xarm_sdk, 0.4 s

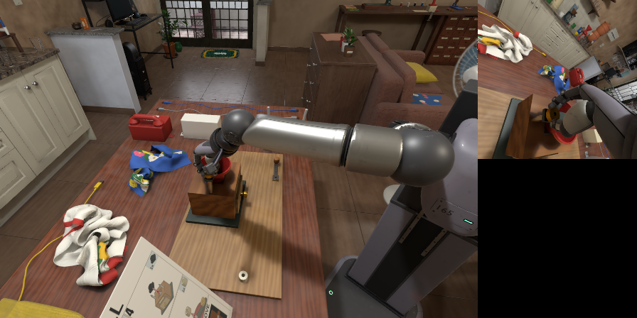R 439 -491 1059, 0 -1 -100, 6 -100 1, 13, tips 1 27 102, 21 48 104, 8 56 105, -9 36 47. Base. Camera 713 -104 1501, -54 -54 -65, -70 72 -1
arm.set_servo_cartesian([439.1, -490.7, 1058.8, 179.3, -0.1, 3.4])
arm.set_gripper_position(132)
arm.move_thumb(1.2, 27.1, 102.0)
arm.move_index(20.8, 48.3, 103.8)
arm.move_middle(8.1, 56.2, 104.8)
arm.move_ring(-8.5, 36.0, 47.1)
base.move(0.0, 0.0, 0.0)

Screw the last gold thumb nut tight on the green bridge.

arm.set_servo_cartesian([434.9, -492.2, 1059.1, 179.9, 0.4, -0.8])
arm.set_gripper_position(5)
arm.move_thumb(22.9, 60.5, 84.6)
arm.move_index(17.0, 35.4, 97.5)
arm.move_middle(4.3, 35.0, 94.9)
arm.move_ring(-8.5, 35.3, 47.2)
base.move(-0.1, 0.0, 0.0)
